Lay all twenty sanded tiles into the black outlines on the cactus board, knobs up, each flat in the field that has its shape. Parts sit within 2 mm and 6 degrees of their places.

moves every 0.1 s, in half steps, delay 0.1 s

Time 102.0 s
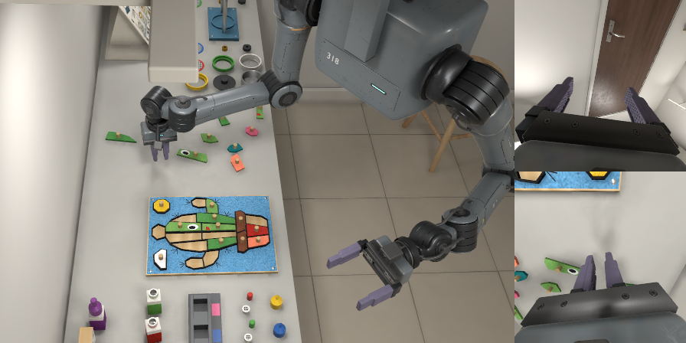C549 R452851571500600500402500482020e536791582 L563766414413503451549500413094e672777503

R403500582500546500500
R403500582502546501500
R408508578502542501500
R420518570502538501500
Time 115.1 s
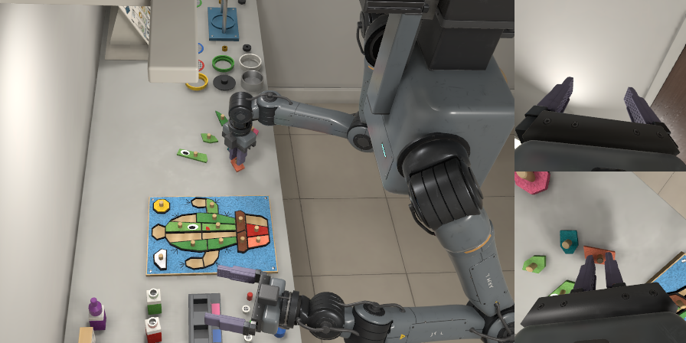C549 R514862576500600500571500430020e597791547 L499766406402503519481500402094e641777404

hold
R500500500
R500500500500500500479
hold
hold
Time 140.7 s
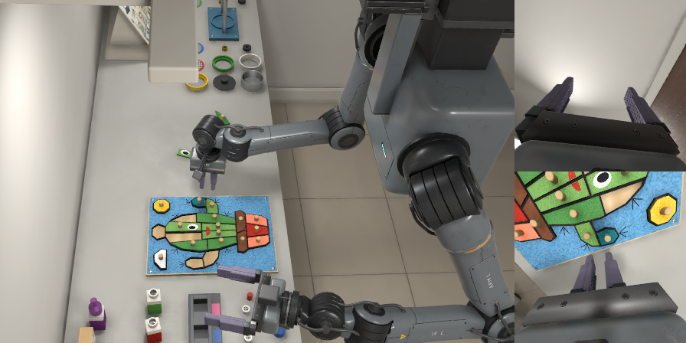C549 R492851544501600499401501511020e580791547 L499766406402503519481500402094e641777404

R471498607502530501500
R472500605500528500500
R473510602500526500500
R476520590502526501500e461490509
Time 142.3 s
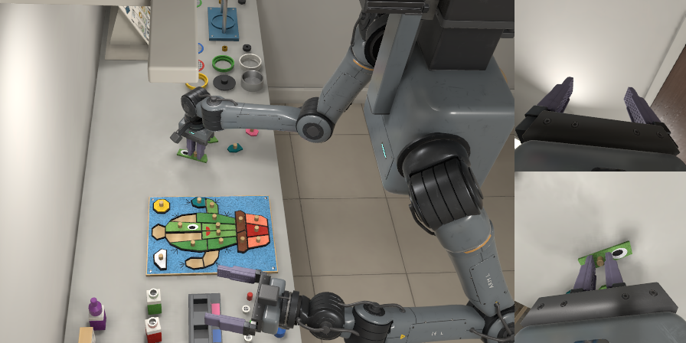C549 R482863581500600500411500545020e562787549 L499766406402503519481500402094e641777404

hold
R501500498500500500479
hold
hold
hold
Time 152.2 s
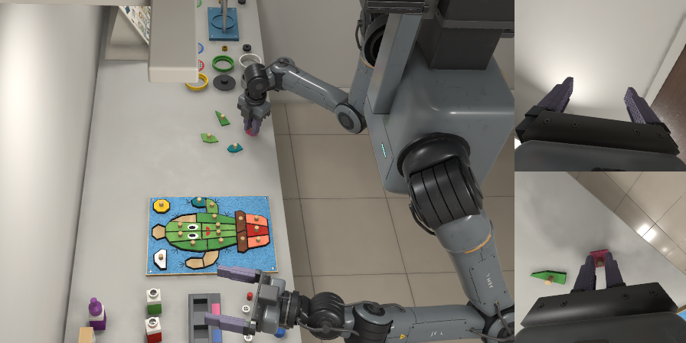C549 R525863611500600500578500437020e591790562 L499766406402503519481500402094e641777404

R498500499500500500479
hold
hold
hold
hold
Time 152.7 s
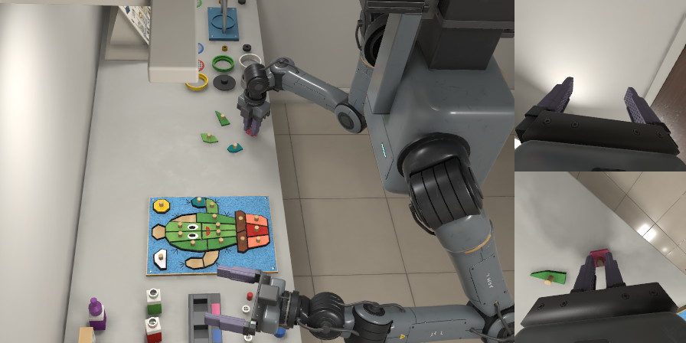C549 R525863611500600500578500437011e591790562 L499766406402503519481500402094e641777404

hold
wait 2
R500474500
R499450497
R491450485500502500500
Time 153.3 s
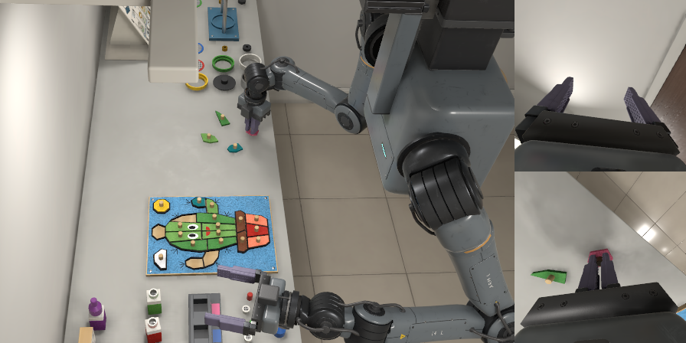C549 R525861611500600500578500437010e590790561 L499766406402503519481500402094e641777404

R484458471500506500500
R471468451501512498500
R457476429501516498500
R443488410500520500500
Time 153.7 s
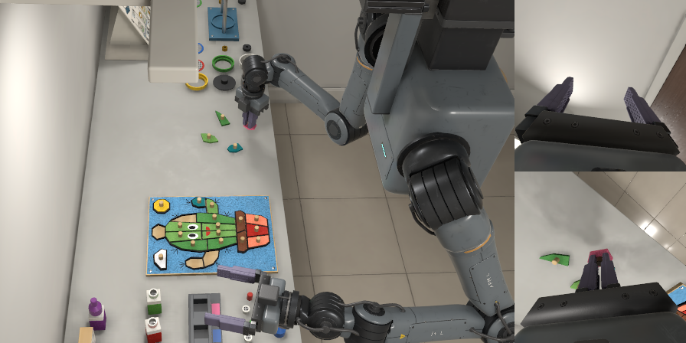C549 R520851602500600501573500432010e583791548 L499766406402503519481500402094e641777404

R436496400500522500500
R436500396498524499500
R434500395497524501500
R432502394499524502500
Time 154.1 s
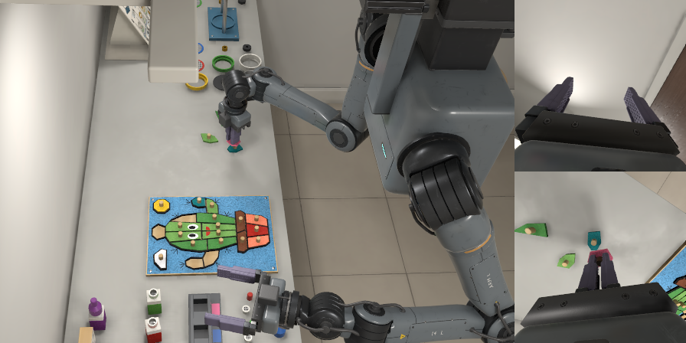C549 R506849581501600500561500420010e583791546 L499766406402503519481500402094e641777404

R434502395499524502500
R436500396499524502500
R436500396500524500500
R434500395500522500500
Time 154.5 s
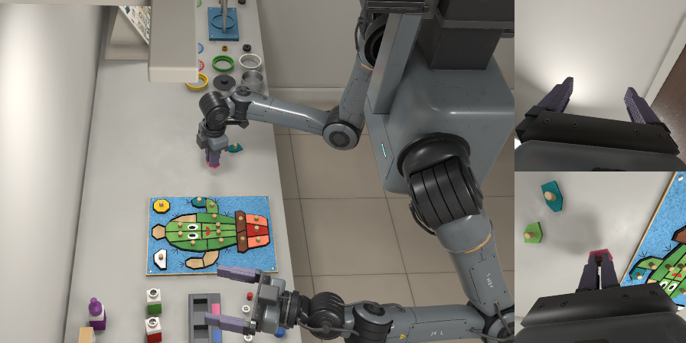C549 R492850557500600500545500411010e577790548 L499766406402503519481500402094e641777404

R433498397499522502500
R434498395497524501500
R434500395498524499500
R434500395500524500500
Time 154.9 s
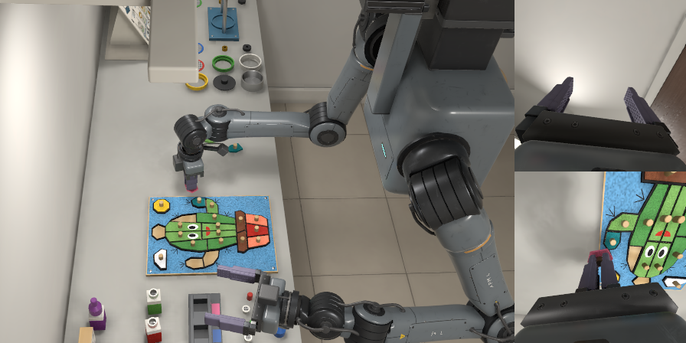C549 R477850534500600500528500404010e563787545 L499766406402503519481500402094e641777404

R435500398499524502500
R443502410499520502500
R454506426499516502500
R469512450499512502500
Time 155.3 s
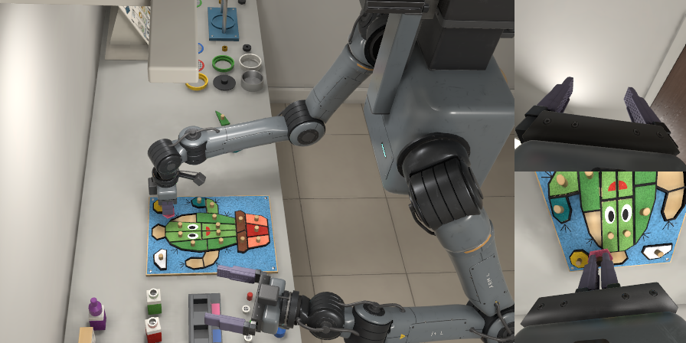C549 R464850513500600500512500401010e547780538 L499766406402503519481500402094e641777404

R484518471500506500500
R494530489500502500500
R497538497
R500526500
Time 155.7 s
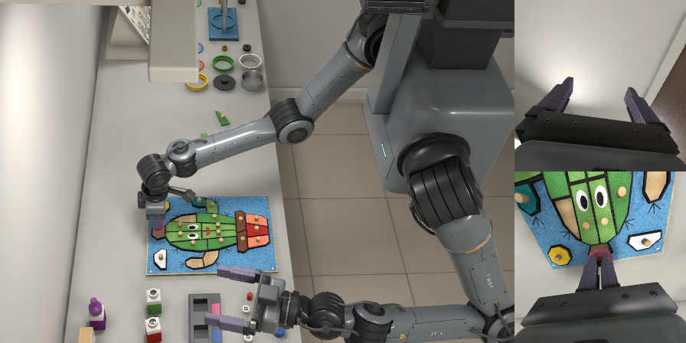C549 R460856508500600500507500400010e542777536 L499766406402503519481500402094e641777404

R500508500
hold
hold
R500504500
R500508500
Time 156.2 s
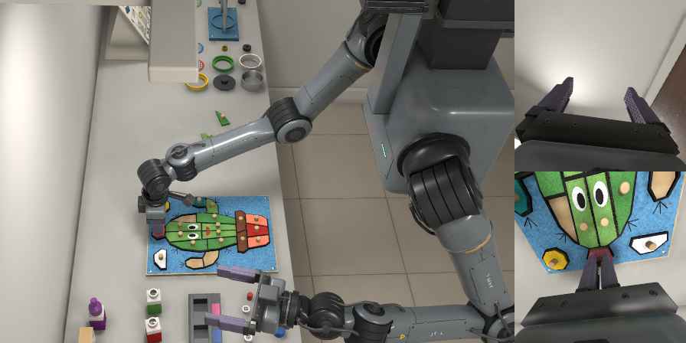C549 R460858508500600500507500400010e542776536 L499766406402503519481500402094e641777404

R501510498
R501510498
R500508500
R499506502
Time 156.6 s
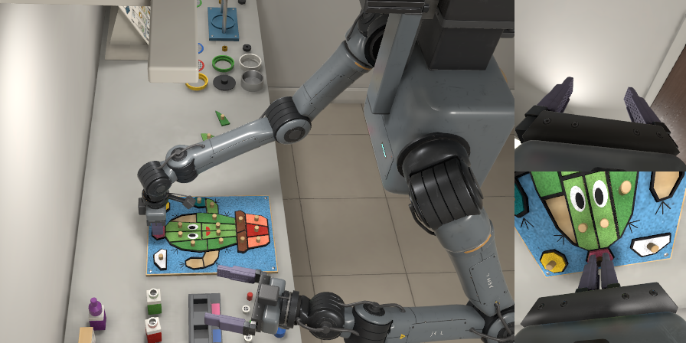C549 R461860507500600500507500400010e541776536 L499766406402503519481500402094e641777404

R499504502
R500502500
hold
hold
R500500500500500500510
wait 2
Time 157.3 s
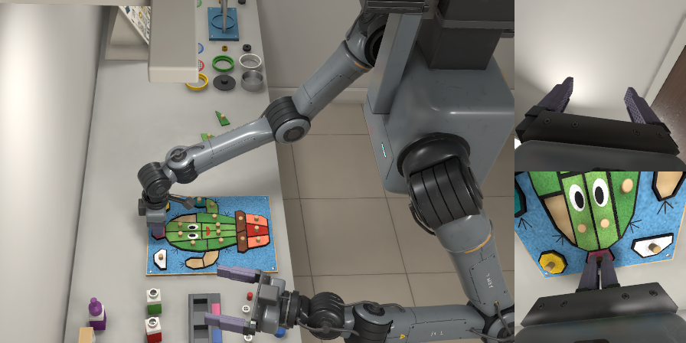C549 R461861508500600500507500400010e541776536 L499766406402503519481500402094e641777404

hold
hold
hold
R500488500
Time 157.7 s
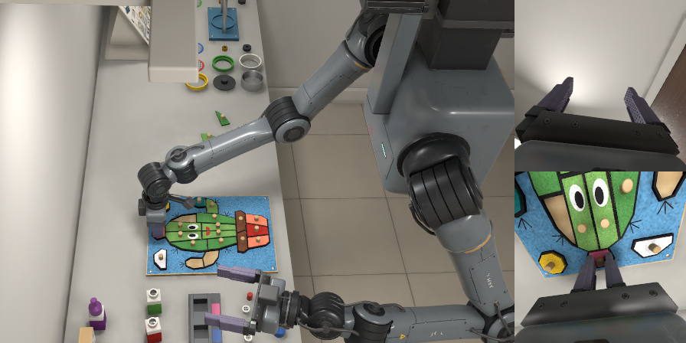C549 R461861508500600500507500400020e541776536 L499766406402503519481500402094e641777404

R500464500
R503454508
R506464520500496500500
R514478543500492500500
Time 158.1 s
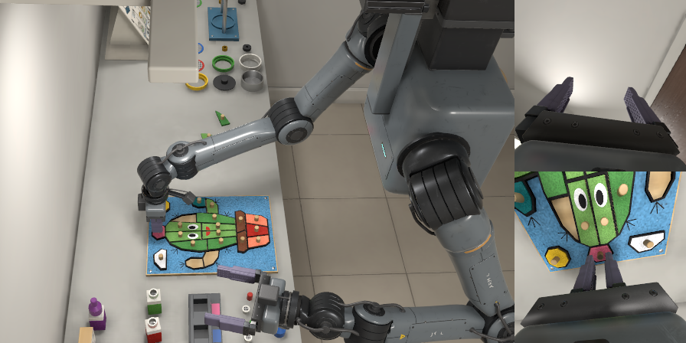C549 R461855508500600500507500400020e544778536 L499766406402503519481500402094e641777404

R523486569501486498500
R530492592501482498500
R535496606500480500500
R539500615500478500500
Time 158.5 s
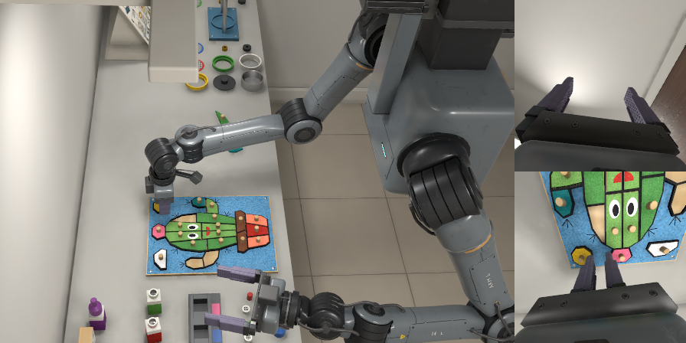C549 R466851525500600500519500402020e555784545 L499766406402503519481500402094e641777404

R541502616500476500500
R539502617500478500500
R537500616500478500500
R537500616501478498500
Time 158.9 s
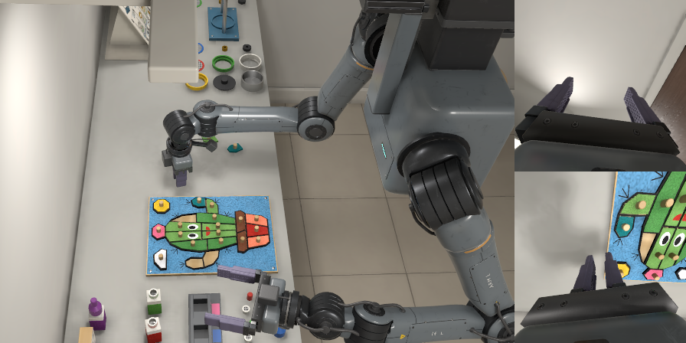C549 R475851551499600500536500407020e564787551 L499766406402503519481500402094e641777404

R539500617501478498500
R538500614500478500500
R538500614500476500500e505498535
R537504612500478500500
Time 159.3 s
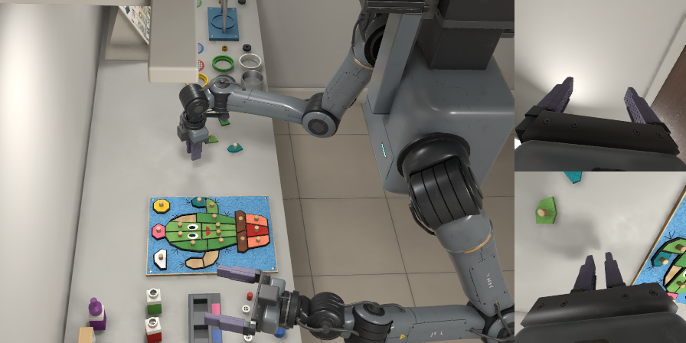C549 R483851576500600500551500414020e567788557 L499766406402503519481500402094e641777404

R535514606500480500500
R530526587501484498500
R521534562501488498500
R511530535502492501500
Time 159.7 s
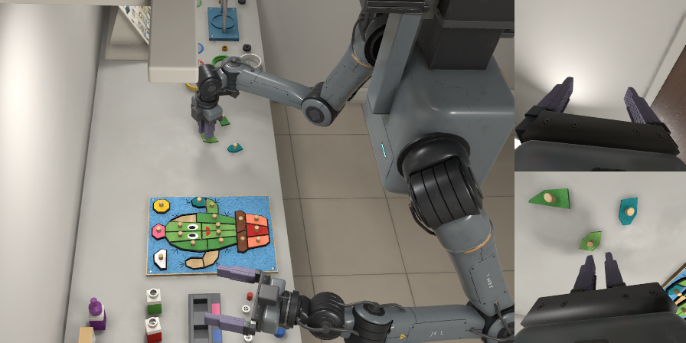C549 R490855598500600500563500422020e568786568 L499766406402503519481500402094e641777404

R505514513
R502504501500500500500
hold
hold
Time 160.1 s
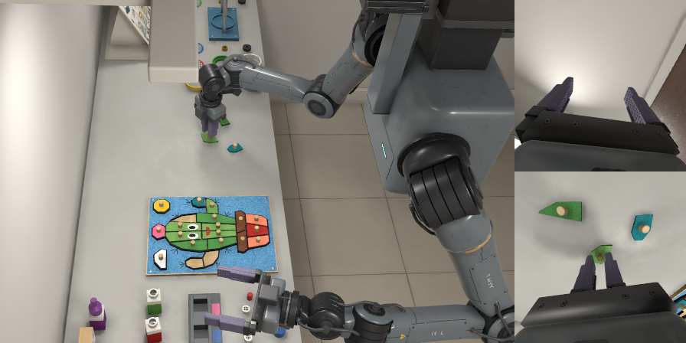C549 R491858600500600500565500424020e568786570 L499766406402503519481500402094e641777404

hold
R498512499
R496524500
R497524501
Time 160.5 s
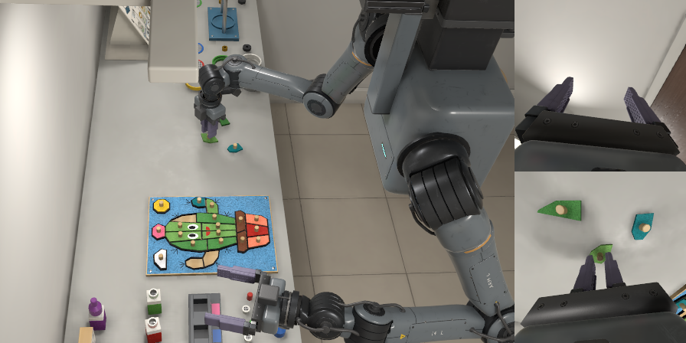C549 R491860600500600500565500424020e568785572 L499766406402503519481500402094e641777404

R500518500
R501512498
hold
hold
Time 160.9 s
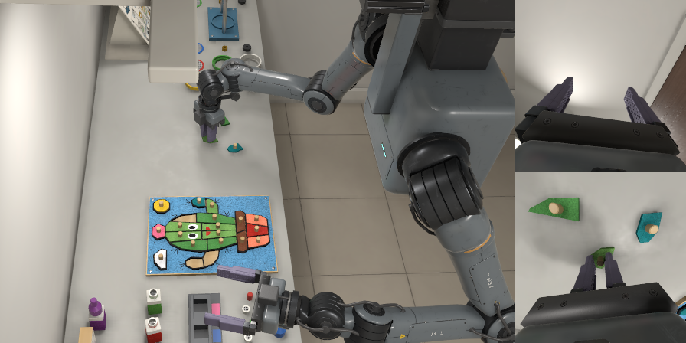C549 R491863600500600500565500424020e568785573 L499766406402503519481500402094e641777404

R499498502500500500479
hold
R500500500
hold
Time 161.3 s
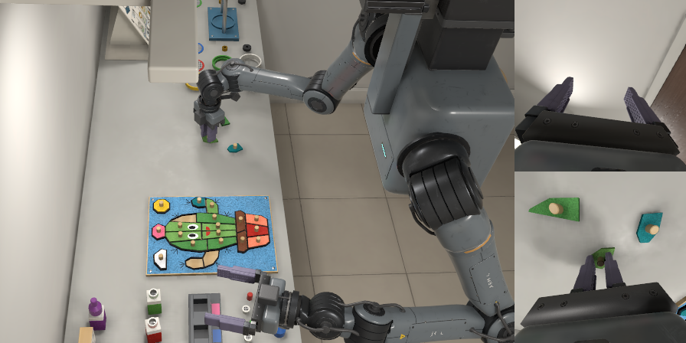C549 R491863601500600500565500424020e568785573 L499766406402503519481500402094e641777404

hold
hold
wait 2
R498474499
R499450497
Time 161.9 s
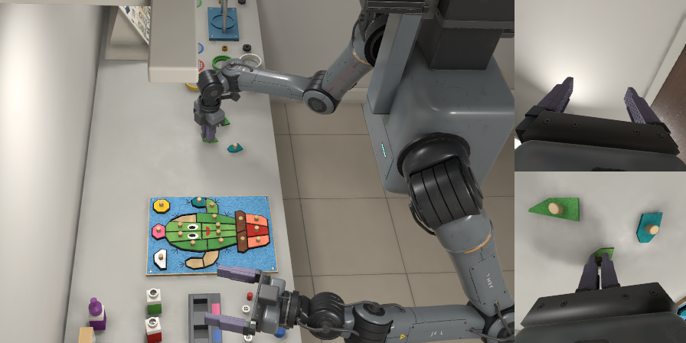C549 R491863601500600500565500424010e568785573 L499766406402503519481500402094e641777404

R499448487500506500500
R502458470500514500500
R504470445500524500500
R506478422500532500500
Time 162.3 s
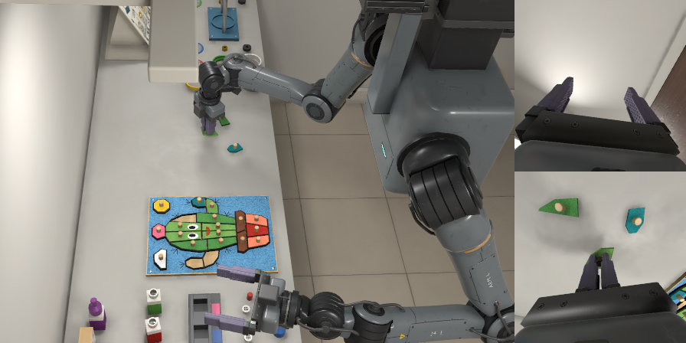C549 R491852596499600500559500419010e569788562 L499766406402503519481500402094e641777404

R507490403501542498500
R506498391500548500500
R507500388500548500500
R507500388498548499500
